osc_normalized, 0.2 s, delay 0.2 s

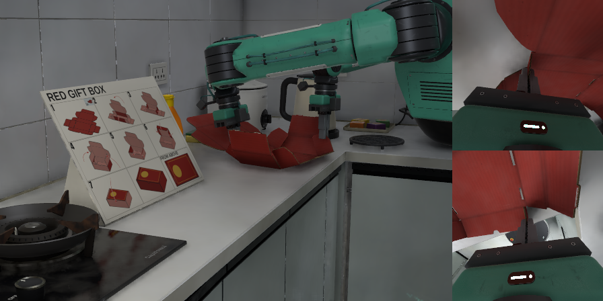R 498 -126 69, -2 6 -100, 4 -100 -6, 2. L 645 103 43, -20 -6 -98, 4 -100 5, 2. Base. Camera -484 1497 400, 63 -75 -20, -77 -64 0

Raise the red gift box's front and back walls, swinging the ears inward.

[0.059, 0.003, -0.004, -0.021, 0.218, 0.002, 1.00, -0.039, 0.000, 0.005, 0.016, -0.212, 0.009, 1.00, 0.000, 0.000, 0.000]
